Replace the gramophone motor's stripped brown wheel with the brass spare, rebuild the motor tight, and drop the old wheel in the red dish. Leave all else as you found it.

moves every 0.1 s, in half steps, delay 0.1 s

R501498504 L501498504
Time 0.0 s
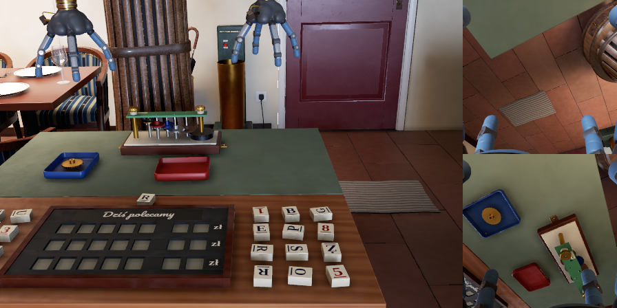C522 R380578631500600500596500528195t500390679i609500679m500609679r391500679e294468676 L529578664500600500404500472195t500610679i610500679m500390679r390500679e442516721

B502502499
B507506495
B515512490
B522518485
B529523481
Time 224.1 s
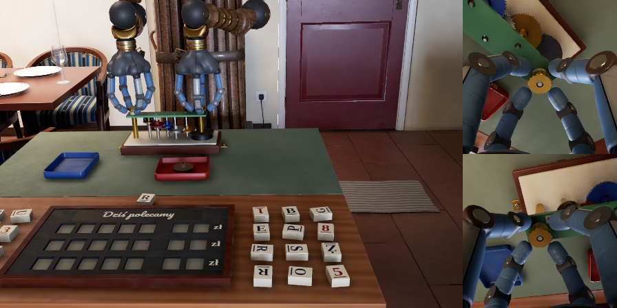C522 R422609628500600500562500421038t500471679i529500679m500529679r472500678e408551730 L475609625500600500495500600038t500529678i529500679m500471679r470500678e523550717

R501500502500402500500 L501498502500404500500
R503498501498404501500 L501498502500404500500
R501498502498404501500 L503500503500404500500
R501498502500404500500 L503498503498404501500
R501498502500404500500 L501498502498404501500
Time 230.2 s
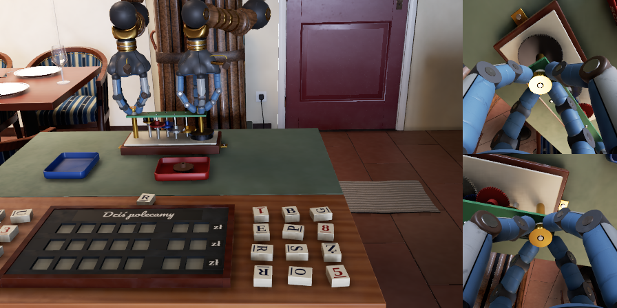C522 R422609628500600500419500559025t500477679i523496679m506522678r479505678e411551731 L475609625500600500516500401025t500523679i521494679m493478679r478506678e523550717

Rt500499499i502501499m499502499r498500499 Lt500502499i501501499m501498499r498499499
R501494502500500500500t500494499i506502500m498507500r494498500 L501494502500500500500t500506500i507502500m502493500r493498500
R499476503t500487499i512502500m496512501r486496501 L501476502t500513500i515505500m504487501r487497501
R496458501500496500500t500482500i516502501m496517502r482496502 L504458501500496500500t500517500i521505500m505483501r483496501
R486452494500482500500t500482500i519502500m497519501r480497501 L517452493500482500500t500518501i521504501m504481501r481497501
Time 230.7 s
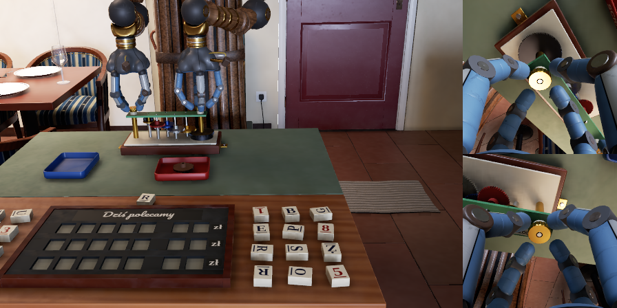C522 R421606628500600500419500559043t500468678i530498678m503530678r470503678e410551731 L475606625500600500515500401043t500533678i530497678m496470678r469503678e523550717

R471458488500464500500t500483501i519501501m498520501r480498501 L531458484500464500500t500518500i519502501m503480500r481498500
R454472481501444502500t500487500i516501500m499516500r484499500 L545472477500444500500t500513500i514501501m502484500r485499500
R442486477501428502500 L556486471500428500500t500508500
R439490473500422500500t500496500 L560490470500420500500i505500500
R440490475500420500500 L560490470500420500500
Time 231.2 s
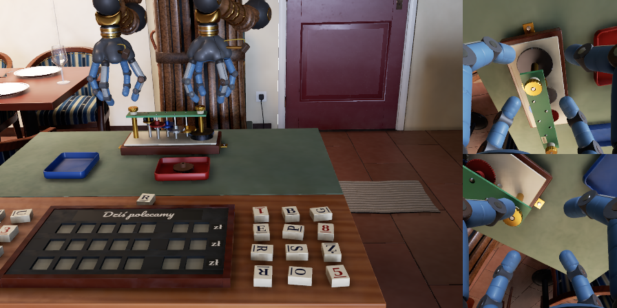C522 R410598623500600500401500515088t500446678i553500679m501554679r446500679e409551725 L486598619500600500559500419088t500554679i553500679m500446679r446501679e524550715

R440490477501420502500 L560490470499420498500
R440488475501420502500 L560488470501420497500
R442488477500424500500 L557488473500426500500
R449490479500432500500 L551492475500434500500
R462492485501448502500 L539494483500450500500
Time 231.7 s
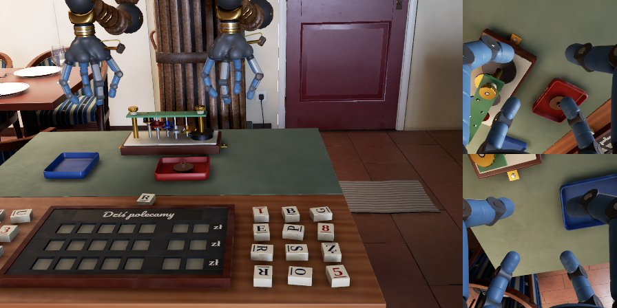C522 R394596616501600500417501445090t500445679i554500679m501555679r445500679e407551717 L501596611500600500598500480089t500554679i555500679m500445679r446501679e525549710

R481496493499474503500 L519496494499474498500
hold
L501498502
hold
hold
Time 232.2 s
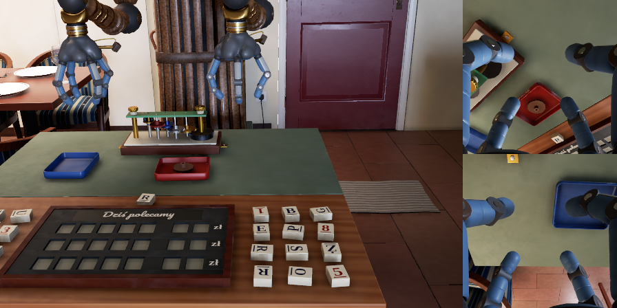C522 R390595614500600500428500431090t500445679i554500679m501555679r445500679e406550714 L505595609501600500600499497089t500554679i555500679m500446679r446501679e526549709

hold
hold
hold
hold
hold
hold
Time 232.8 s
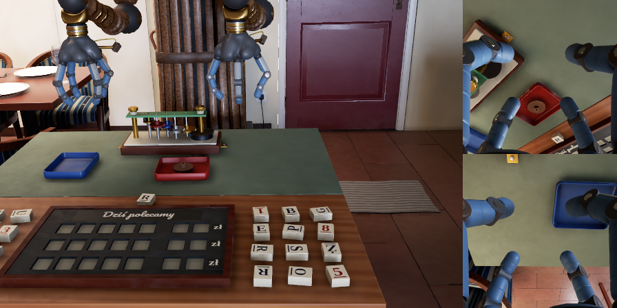C522 R390595614500600500428500431090t500445679i554500679m501555679r445500679e406550714 L505595609501600500600499497089t500554679i555500679m500446679r446501679e526549709

hold
R501498502
hold
hold
hold
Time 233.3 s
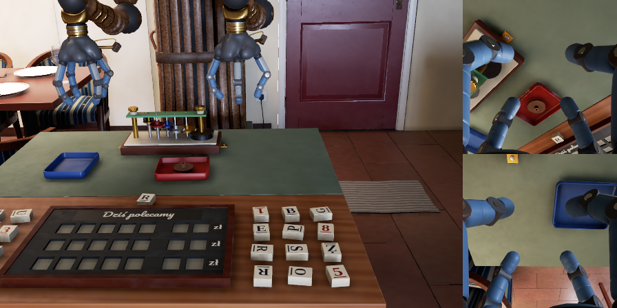C522 R390595614500600500428500431090t500445679i554500679m501555679r445500679e406550714 L505595609501600500600499497089t500554679i555500679m500446679r446501679e526549709

done
